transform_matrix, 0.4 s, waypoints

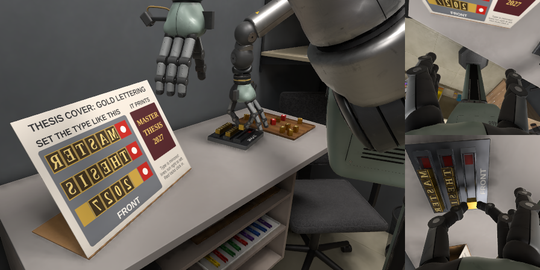R 401 -396 931, -6 0 -100, -98 17 6, 13, tips 0 -17 144, 23 82 143, 0 14 146, -23 80 144. L 409 52 1179, 0 0 -100, 0 -100 0, 126, tips 0 76 145, 23 -74 147, 0 -74 147, -23 -74 147. Base. Camera 147 613 1316, 35 -85 -39, -92 -38 1
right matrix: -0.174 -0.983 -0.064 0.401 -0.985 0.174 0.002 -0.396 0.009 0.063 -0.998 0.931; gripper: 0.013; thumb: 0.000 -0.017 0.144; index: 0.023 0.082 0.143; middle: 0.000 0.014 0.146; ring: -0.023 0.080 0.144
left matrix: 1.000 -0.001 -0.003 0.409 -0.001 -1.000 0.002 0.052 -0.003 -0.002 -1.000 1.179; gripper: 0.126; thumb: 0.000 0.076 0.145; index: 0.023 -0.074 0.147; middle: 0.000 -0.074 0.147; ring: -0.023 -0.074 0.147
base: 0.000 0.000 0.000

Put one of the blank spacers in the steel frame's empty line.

right matrix: -0.176 -0.983 -0.061 0.405 -0.984 0.175 0.012 -0.375 -0.001 0.063 -0.998 0.927; gripper: 0.000; thumb: 0.000 -0.003 0.139; index: 0.023 0.080 0.145; middle: 0.000 -0.005 0.137; ring: -0.023 0.078 0.146
left matrix: 1.000 -0.001 -0.001 0.408 -0.001 -1.000 0.001 0.051 -0.001 -0.001 -1.000 1.179
